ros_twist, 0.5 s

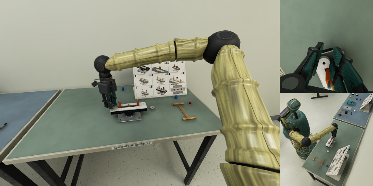R 681 18 92, -1 0 -100, 77 -64 -1, 25. Head -14 32. Camera 137 -22 487, 82 -21 -53, -24 -97 0

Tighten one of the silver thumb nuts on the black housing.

twist: {linear: {x: 0.006, y: -0.004, z: -0.001}, angular: {x: 0.00, y: -0.01, z: -0.42}}
gripper: {position: 0.040}
head: {pan: 0.00, tilt: 0.00}
